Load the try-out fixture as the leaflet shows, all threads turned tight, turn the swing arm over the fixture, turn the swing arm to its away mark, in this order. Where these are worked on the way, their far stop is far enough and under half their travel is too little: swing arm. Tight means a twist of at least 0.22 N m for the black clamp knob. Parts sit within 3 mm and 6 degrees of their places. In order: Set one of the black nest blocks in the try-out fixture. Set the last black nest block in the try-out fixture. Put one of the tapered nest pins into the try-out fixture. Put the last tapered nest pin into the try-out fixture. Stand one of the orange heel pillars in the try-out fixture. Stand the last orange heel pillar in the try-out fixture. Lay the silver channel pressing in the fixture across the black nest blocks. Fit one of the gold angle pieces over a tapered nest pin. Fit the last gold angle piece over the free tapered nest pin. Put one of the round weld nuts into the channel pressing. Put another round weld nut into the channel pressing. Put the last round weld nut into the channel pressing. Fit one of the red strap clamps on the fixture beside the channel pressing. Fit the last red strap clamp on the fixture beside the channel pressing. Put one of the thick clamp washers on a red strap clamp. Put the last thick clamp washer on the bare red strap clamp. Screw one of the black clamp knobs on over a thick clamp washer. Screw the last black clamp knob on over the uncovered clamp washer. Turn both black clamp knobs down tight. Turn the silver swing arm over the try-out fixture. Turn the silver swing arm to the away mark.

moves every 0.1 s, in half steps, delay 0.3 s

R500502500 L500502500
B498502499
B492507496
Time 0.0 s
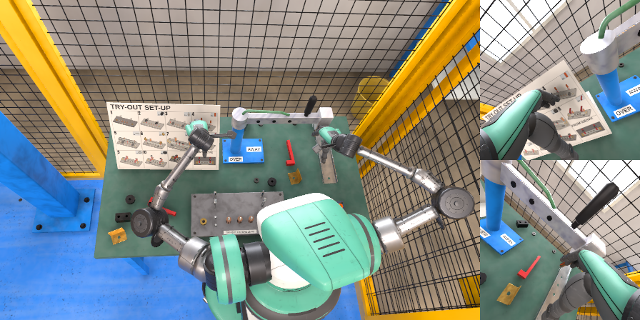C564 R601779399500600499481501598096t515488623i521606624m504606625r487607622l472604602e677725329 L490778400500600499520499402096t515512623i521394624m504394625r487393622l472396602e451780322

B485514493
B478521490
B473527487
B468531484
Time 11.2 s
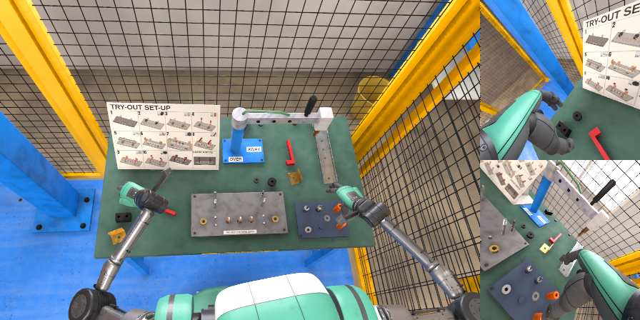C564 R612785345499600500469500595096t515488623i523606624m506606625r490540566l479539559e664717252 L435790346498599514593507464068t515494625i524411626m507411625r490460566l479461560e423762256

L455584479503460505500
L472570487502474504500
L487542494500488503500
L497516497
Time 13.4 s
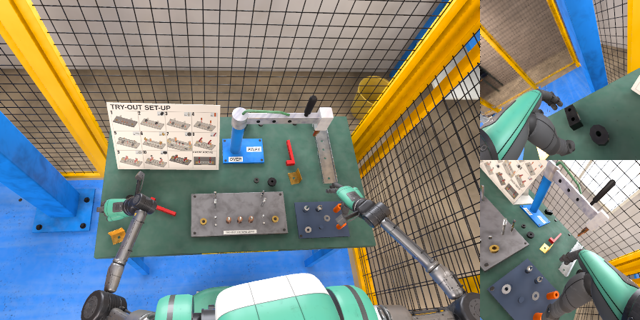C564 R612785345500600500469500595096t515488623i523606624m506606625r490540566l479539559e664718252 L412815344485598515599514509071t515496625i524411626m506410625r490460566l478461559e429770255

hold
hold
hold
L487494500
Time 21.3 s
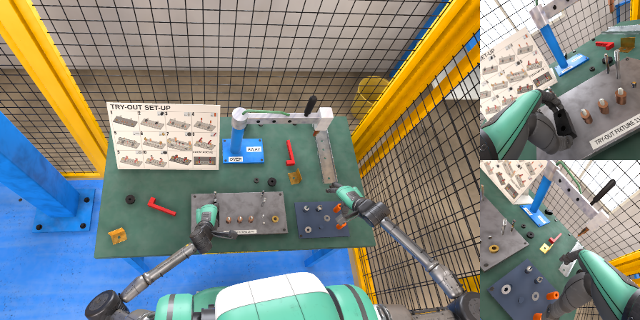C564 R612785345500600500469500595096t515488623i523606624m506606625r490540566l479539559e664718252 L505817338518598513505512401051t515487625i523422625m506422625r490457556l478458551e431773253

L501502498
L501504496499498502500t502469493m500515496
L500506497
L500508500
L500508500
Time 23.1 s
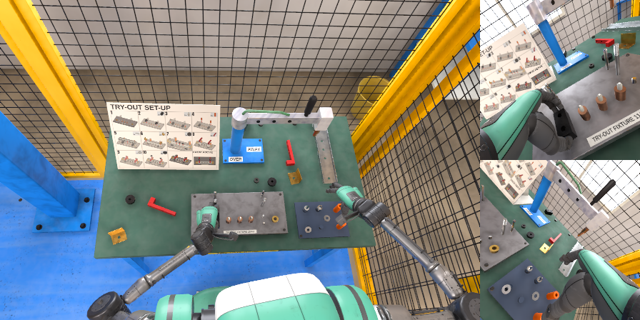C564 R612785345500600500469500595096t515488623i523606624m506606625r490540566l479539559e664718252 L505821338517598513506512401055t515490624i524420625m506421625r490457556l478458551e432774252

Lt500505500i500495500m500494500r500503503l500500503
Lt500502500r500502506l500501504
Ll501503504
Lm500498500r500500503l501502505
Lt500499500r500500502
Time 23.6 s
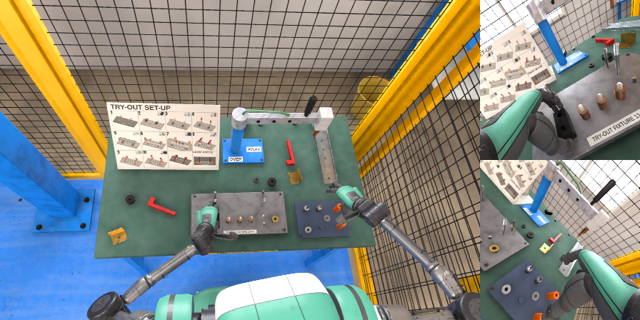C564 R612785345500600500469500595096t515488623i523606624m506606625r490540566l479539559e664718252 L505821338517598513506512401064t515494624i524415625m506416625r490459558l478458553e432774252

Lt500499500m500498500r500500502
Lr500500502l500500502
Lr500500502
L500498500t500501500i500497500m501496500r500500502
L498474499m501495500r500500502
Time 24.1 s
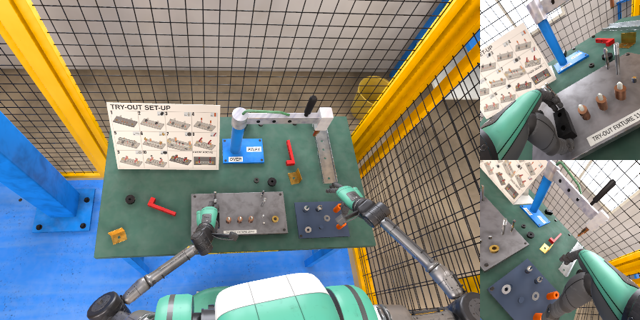C564 R612785345500600500469500595096t515488623i523606624m506606625r490540566l479539559e664718252 L505821338517598513506512401064t515493624i524414625m506414625r490460564l478461559e432774252

L494448495
L470442483497502503500t500501500
L439448474495504506500m499500500e440438488
L408452487494504508500m499502500e429414483
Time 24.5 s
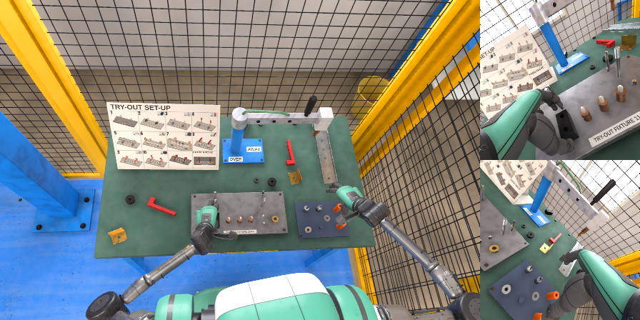C564 R612785345500600500469500595096t515488623i523606624m506606625r490540566l479539559e664718252 L505817338517598513507512401067t515494624i524412625m506411625r490460566l478461560e432773252

L388454507494502511500e431402483
L378456517494502511500
L376456516491500511500
L377456506490498510500
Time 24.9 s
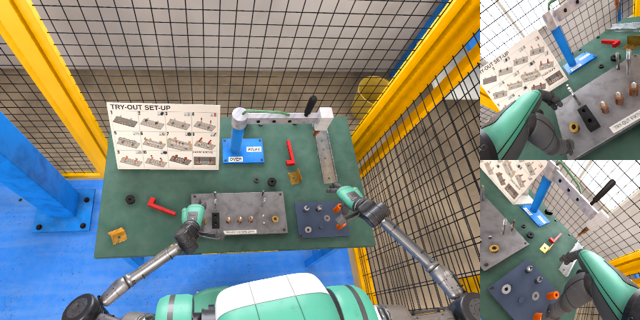C564 R612785345499600500469500595096t515488623i523606624m506606625r490540566l479539559e664718252 L489805334512599510504509401068t515494624i524412625m506411625r490460566l478461560e421761250

L380458495491496508500
L392464490492494509500
L412472491494494508500
L450486495
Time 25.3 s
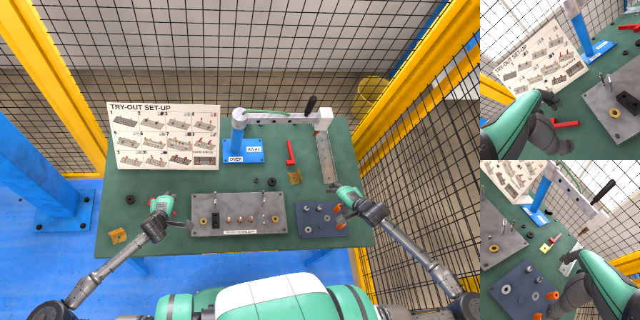C564 R612785345499600500469500595096t515488623i523606624m506606625r490540566l479539559e664717252 L462796336505600503503503400068t515494624i524412625m506411625r490460566l478461560e409738244

hold
hold
hold
hold
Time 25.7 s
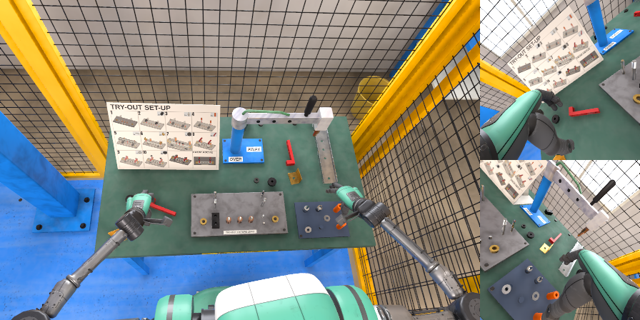C564 R612785345500600500469500595096t515488623i523606624m506606625r490540566l479539559e664718252 L447790334501600500506500400068t515494624i524412625m506411625r490460566l478461560e407719238

B504500500
B512500500
B521501501
B529501501
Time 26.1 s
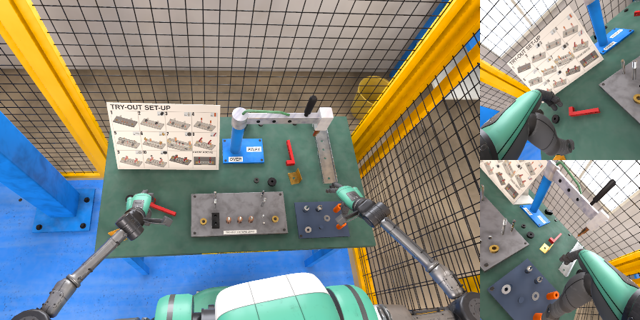C564 R612785345500600500469500595096t515488623i523606624m506606625r490540566l479539559e664718253 L447790334501600500506500400068t515494624i524412625m506411625r490460566l478461560e407719239

B534500501
B538500502
B539501502
B538501501
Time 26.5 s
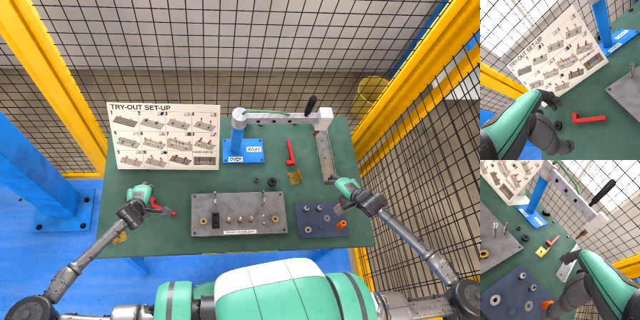C564 R610785357500600500468500595096t515488623i523606624m506606625r490540566l479539559e663717265 L446791346501600500507500400068t515494624i524412625m506411625r490460566l478461560e406719250

B535500501
B530500501
B523500501
B515500501
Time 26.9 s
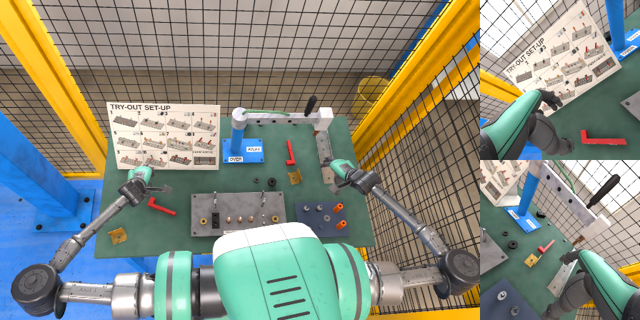C564 R608785374500600500468500595096t515488623i523606624m506606625r490540566l479539559e661718282 L444791362501600500507500400068t515494624i524412625m506411625r490460566l478461560e405719266

hold
hold
hold
hold
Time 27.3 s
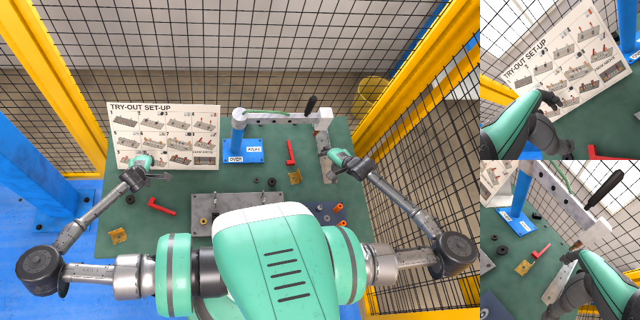C564 R608786382500600499468500595096t515488623i523606624m506606625r490540566l479539559e661718288 L443791370501600500507499400068t515494624i524412625m506411625r490460566l478461560e404719273

hold
hold
hold
hold
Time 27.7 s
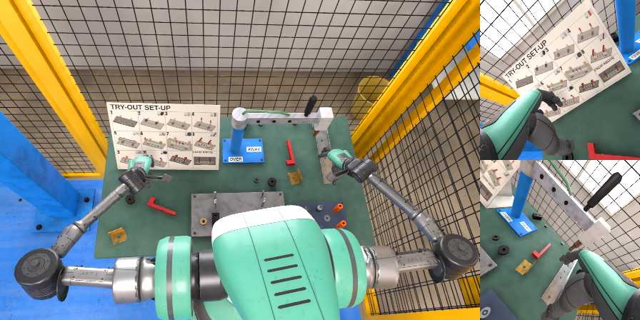C564 R608785381500600500468500595096t515488623i523606624m506606625r490540566l479539559e661717289 L443790368501600500507500400068t515494624i524412625m506411625r490460566l478461560e404719273

hold
Rm500499500
Ri498500500m499485500
Ri495500500m499453485
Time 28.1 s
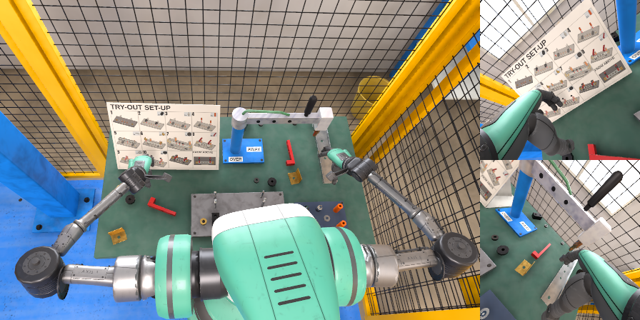C564 R608785381500600500468500595096t515488623i523606624m506606625r490540566l479539559e661718289 L443791369501600500507500400068t515494624i524412625m506411625r490460566l478461560e404719273

Ri493500500m499445465
Ri494500500m501458453
Ri498500500m501482465
Ri499500500
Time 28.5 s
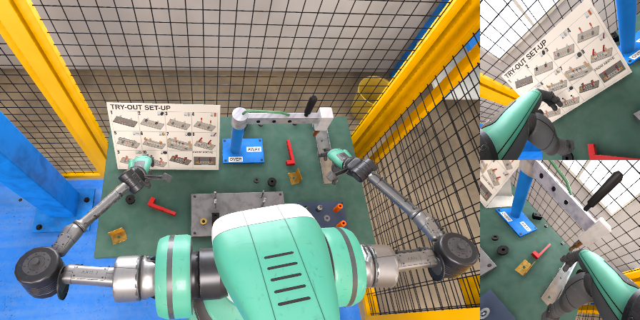C564 R608785381500600500468500595087t515488623i520606624m505573619r490540566l479539559e661718289 L443791369501600500507500400068t515494624i524412625m506411625r490460566l478461560e404719273

Rm500499494
Rm500500498
R488516521504506511500t500505501i499495501
R466542560509520530500t500511501i499489501
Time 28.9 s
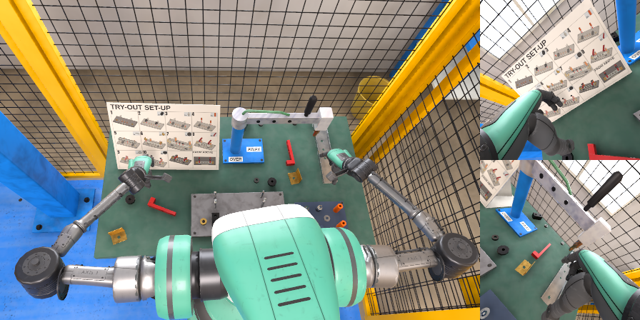C564 R608785381500600500468500595072t515488623i516605624m506543575r490540566l479539559e661717289 L443791369501600500507500400068t515494624i524412625m506411625r490460566l478461560e404719273

R445560584510526544500t500512501i500488501
R426562582511526547500t500511500i500494500
R412556570512524546500t500505500i500495500
R401550561513520544500t500504500i500495500
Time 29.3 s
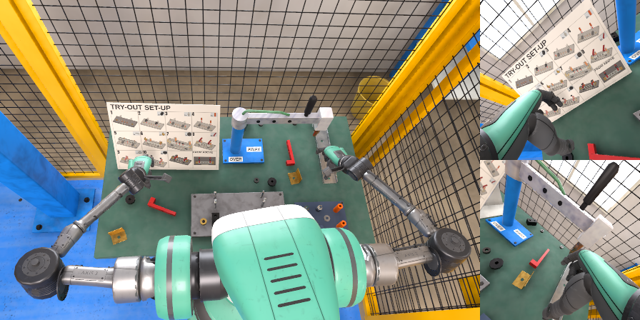C564 R602791390485599504477493597060t515496624i515597625m506544575r490540566l479539559e660722293 L443790368501600500507500400068t515494624i524412625m506411625r490460566l478461560e404719273

R400548563517518542500t500512500i500486500m500500497r500501498l500500498
R406550571524518537500t500501500i500499500m500500499r500501500l501500500
R414554580526518534500m500500501r500500501l500500501
R425554589527520530500m500500502
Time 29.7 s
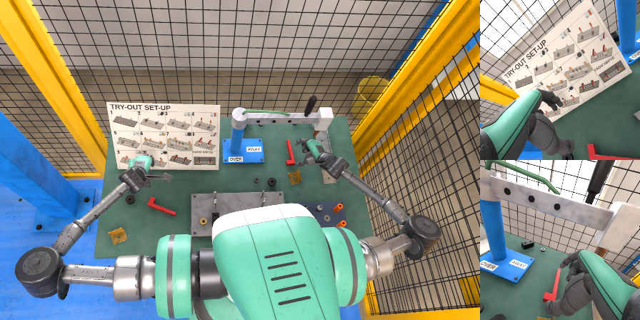C564 R578802407452586518500479598045t515506624i515587625m506544574r490540565l479539559e651744309 L443791369501600500507500400068t515494624i524412625m506411625r490460566l478461560e404719273

R430554590518520525500m500500501
R429550584505518522500
R424538580494516521500
R422528573484516520500
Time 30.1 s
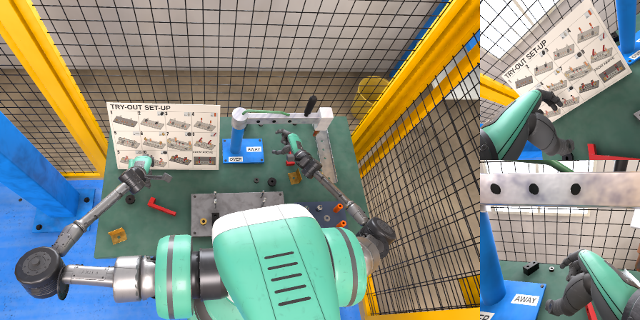C564 R562811424438569537516466593047t515505624i515589625m506544575r490540566l478539560e635766313 L443791369501600500507500400068t515494624i524412625m506411625r490460566l478461560e404719273

R428522563478514518500
R440518552476512517500
R449512544476510514500
R453510536476508514500
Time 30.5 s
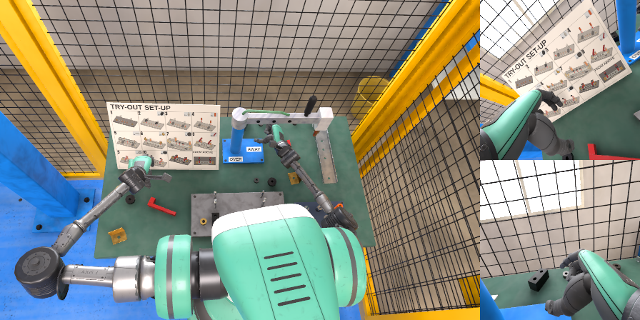C564 R543818443431562538532479592047t515504624i515589625m506544575r490540566l478539560e605774328 L443791369501600500507500400068t515494624i524412625m506411625r490460566l478461560e404719273

R467506528481506510500
R487502516
R498502506
R502502501498500499500
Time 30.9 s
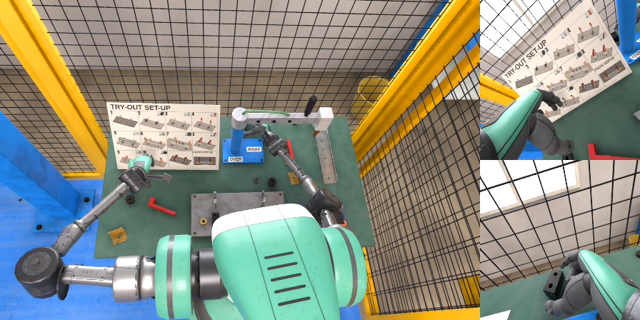C564 R533820449427560532538497593047t515504624i515589625m506544575r490540566l478539560e594767337 L443791369501600500507500400068t515494624i524412625m506411625r490460566l478461560e404719273

hold
hold
hold
hold
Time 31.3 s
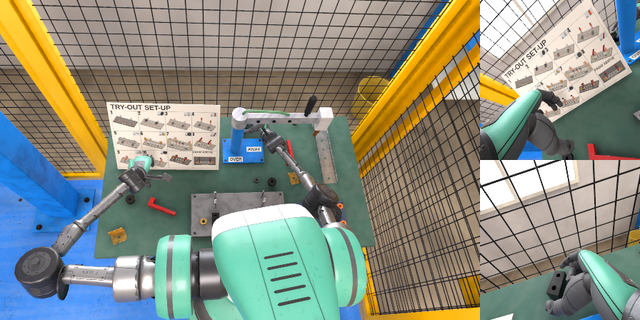C564 R533820450427561531538500592047t515504624i515589625m506544575r490540566l478539560e591764340 L443791369501600500507500400068t515494624i524412625m506411625r490460566l478461560e404719273

hold
R500504503
hold
R500502503
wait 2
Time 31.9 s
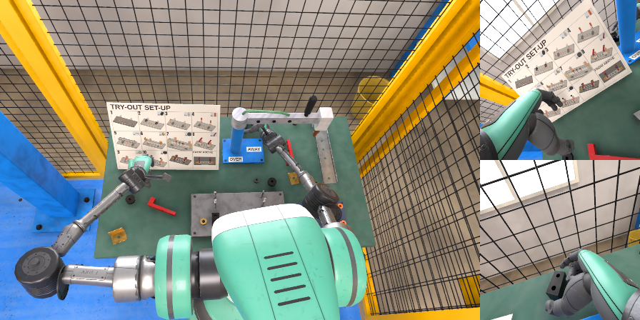C564 R533820451427561531538500592047t515504624i515589625m506544575r490540566l478539560e591763340 L443791369501600500507500400068t515494624i524412625m506411625r490460566l478461560e404719273

R511502480505502497500
R523498462512504492500e554560443
R541492456516506487500
R542486449520506485500
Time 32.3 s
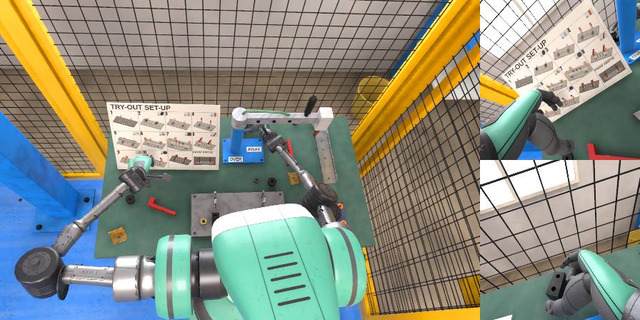C564 R533820449428561531538498592047t515504624i515589625m506544575r490540566l478539560e593766338 L443791369501600500507500400068t515494624i524412625m506411625r490460566l478461560e404719273

R554484430522510482500
R566480412523512478500
R574474403522514476500e561540384
R578468401516514477500e563520391
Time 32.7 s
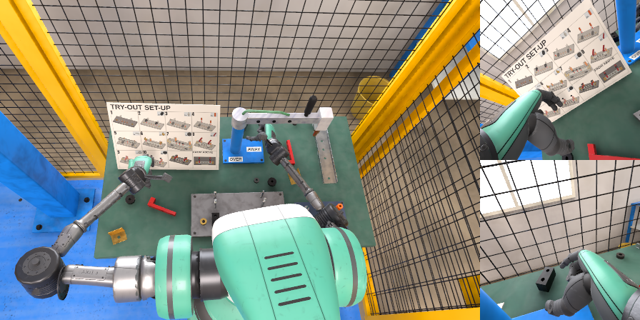C564 R543817438437564544543481589047t515504624i515589625m506544575r490540566l478539560e604780321 L443791369501600500507500400068t515494624i524412625m506411625r490460566l478461560e404719273

R578464404506514479500e571500406
R579460409495514483500
R581454416480514486500
R585448425466514488500
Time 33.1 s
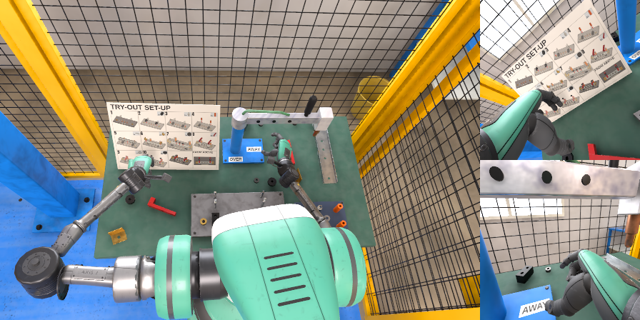C564 R559811420451567556547465581047t515504624i515589625m506544575r490540566l478539560e614785302 L443791369501600500507500400068t515494624i524412625m506411625r490460566l478461560e404719273

R584446434455512482500e590424506
R587446444449512471500e574424529
R590450444448504463500e564420532
R589458438448492460500
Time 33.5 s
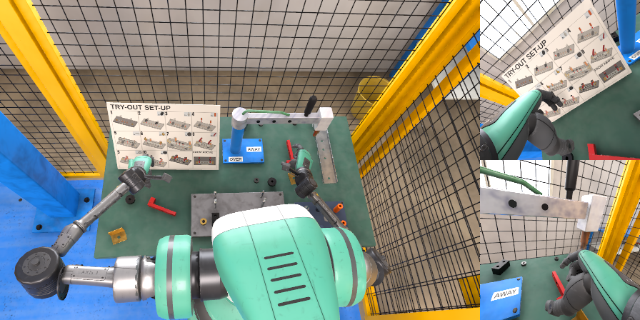C564 R578802402465581548552474581048t515504624i515589625m506544575r490540566l478539560e633778290 L443791369501600500507500400068t515494624i524412625m506411625r490460566l478461560e404719273

R580468439454484465500
R567478443462480474500
R542488462476486485500
R515496484489494494500
